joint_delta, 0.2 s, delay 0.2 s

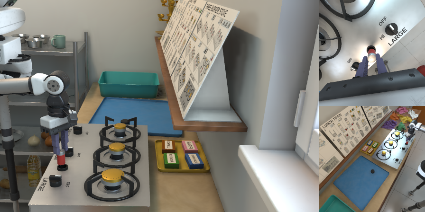R joints 109 100 -80 102 -78 97 -150, 513 -412 140, 1 0 -100, -57 -82 0, 23. Torso joints 581. Base. Camera 767 -1458 667, 5 94 -33, 100 -4 5

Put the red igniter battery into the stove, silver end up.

R501475474513472474505477
